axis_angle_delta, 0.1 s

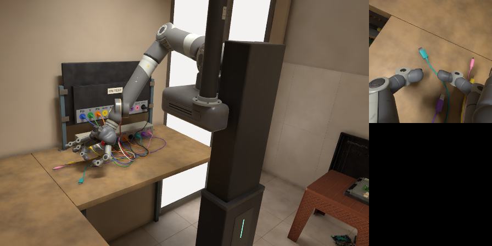R 460 303 67, -9 62 -78, 93 33 15, 26, tips 0 -26 157, 30 125 157, 0 23 160, -30 125 157. Base. Camera -623 775 675, 69 -65 -33, -66 -74 8

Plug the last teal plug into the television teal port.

position: -0.1 -0.5 -0.7; rotation: 0.30 0.15 0.94 11.8; gripper: 2.6; thumb: 0.0 0.0 0.0; index: 0.0 0.0 0.0; middle: 0.0 0.0 0.0; ring: 0.0 0.0 0.0
